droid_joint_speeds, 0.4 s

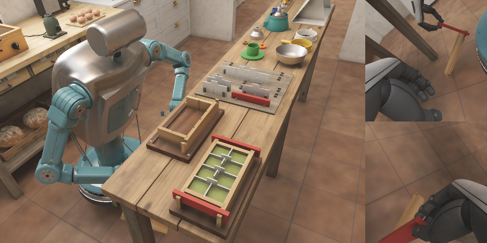R joints 7 32 -36 109 13 -60 20, 306 -173 325, -42 -6 -91, 83 38 -41, 7, tips 16 35 125, 25 57 126, 6 58 125. L joints 31 61 -71 120 18 -26 7, 323 171 390, 0 0 -100, -40 92 0, 25, tips 15 -27 125, 24 -67 126, 7 -67 125. Torso joints 13. Base. Camera 1001 -722 1479, -43 64 -63, 85 52 -6

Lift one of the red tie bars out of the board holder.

[0.00, 0.00, 0.00, 0.01, 0.00, -0.01, 0.00, 1.00, 0.000, 0.000, 0.000, 0.000, 0.000, 0.000, 0.000, 0.000, 0.000, 0.00, 0.00, 0.00, 0.00, 0.00, 0.00, 0.00, 0.74, 0.000, 0.000, 0.000, 0.000, 0.000, 0.000, 0.000, 0.000, 0.000, 0.000, 0.000, 0.000, 0.000]
